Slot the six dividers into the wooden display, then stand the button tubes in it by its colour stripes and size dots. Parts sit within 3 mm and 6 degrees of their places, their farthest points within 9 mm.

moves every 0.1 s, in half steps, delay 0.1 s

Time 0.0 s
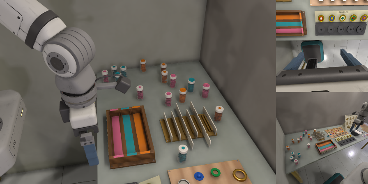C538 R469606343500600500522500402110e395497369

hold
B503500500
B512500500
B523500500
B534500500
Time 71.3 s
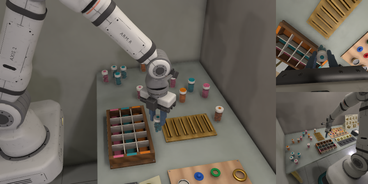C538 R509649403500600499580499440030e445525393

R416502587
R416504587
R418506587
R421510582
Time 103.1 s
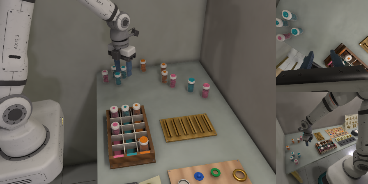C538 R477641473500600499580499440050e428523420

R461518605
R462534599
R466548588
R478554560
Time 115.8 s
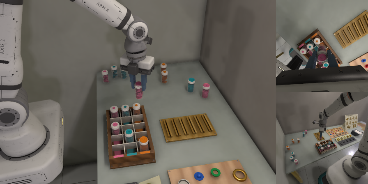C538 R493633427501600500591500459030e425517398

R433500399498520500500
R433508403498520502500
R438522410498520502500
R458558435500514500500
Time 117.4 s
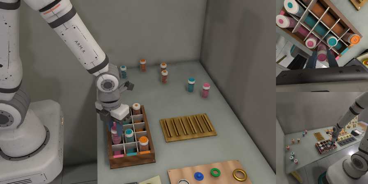C538 R474658397500600500580500440030e428517391

R498528500
R498518500
R500508500
R500504500500500500510
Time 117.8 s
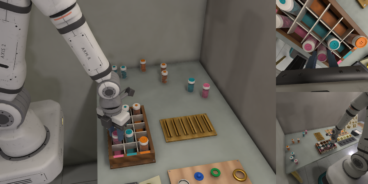C538 R474663397500600500580500440030e435520392

R500500500500500500509
hold
R500500500
hold
hold
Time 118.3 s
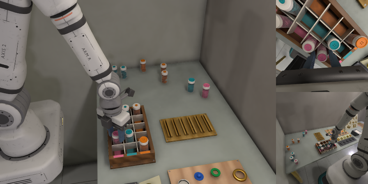C538 R474664397500600500580500440039e436520392

hold
R500478500
R500452502
R503420510
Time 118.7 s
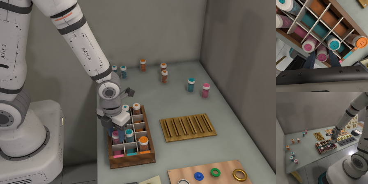C538 R474663397500600500580500440039e434519392

R511408523500502500511
R530430554
R545466584
R556494603
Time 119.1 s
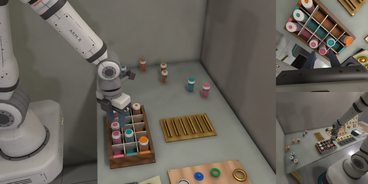C538 R476647402501600500580499440040e420515391

R556500605
R554500605
R556500607
R556500607
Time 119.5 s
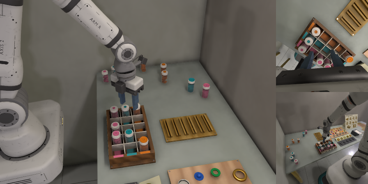C538 R488646425500600499580500440050e431519402

R556500605
R556500605
R556500605
R556500605
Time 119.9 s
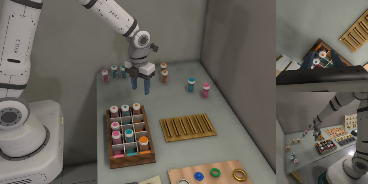C538 R499646447500600499580500440050e440526413

R554500605
R556500605
R556502605502500500500
R556504605
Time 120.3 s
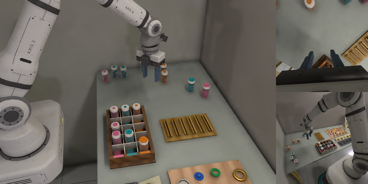C538 R509646465500600499580500440050e447533422

R554508605
R554514603
R550524596
R539534571
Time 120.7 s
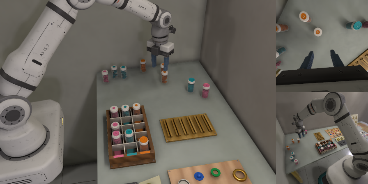C538 R520647486500600499580500440050e456546434

R523536545
R511524519
hold
hold
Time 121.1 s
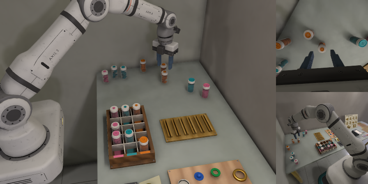C538 R525654497500600499580500440050e461557441

hold
hold
R500522500
R498542500
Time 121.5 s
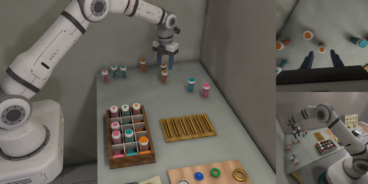C538 R525655497500600500580500440050e461558441

R498556498
R500550498500500500476
R500536498
R500520500
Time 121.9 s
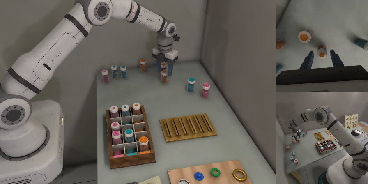C538 R525664497500600500580500440045e463561443

R500506502
hold
hold
hold
R500502500500500500495
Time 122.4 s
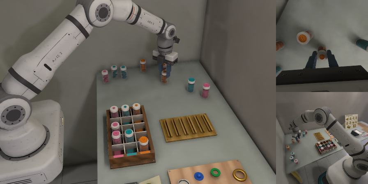C538 R525666497500600500580500440030e463562443

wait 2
R500480498
R497454496
R494418489
R489398477
R482392460
